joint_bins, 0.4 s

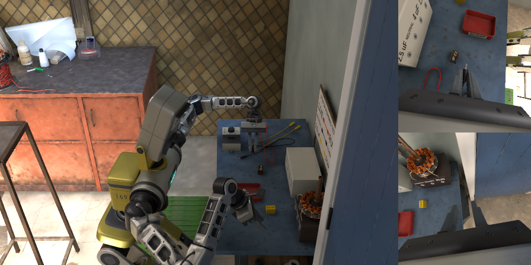R joints 86 46 -50 118 -105 103 49, 460 -167 970, 55 15 -82, 25 -97 0, 31. L joints 56 88 -44 99 -58 91 -68, 374 375 866, 7 -54 -84, -99 -13 0, 11. Torso joints 227. Base. Camera 521 -1236 2090, -19 80 -57, 98 21 -4

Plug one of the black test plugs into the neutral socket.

128 128 128 128 128 128 128 72 127 136 130 150 117 93 190 0 128 128 128 128
